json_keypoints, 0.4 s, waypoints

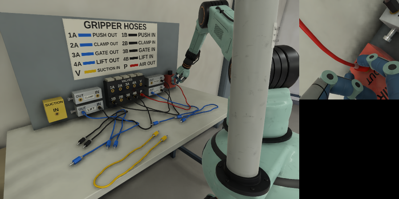R 587 -382 83, 46 1 -89, 89 1 46, 33, tips 0 28 102, 19 12 147, -19 12 147. Base. Camera -160 485 413, 72 -58 -37, -63 -78 -1
{"arm": {"points": [531.8, -383.7, 189.7, 563.0, -382.5, 70.9, 610.3, -382.1, 95.1], "thumb": [0.0, 28.2, 102.2], "index": [19.4, 12.0, 146.9], "middle": [-19.5, 11.7, 147.0]}, "base": [0.0, 0.0, 0.000]}

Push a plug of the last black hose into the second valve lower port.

{"arm": {"points": [489.4, -384.0, 271.2, 520.4, -382.7, 152.2, 568.2, -382.4, 176.8], "thumb": [0.0, 28.1, 102.3], "index": [19.0, 12.7, 147.4], "middle": [-19.9, 12.0, 146.8]}, "base": [-0.8, -0.7, 0.000]}
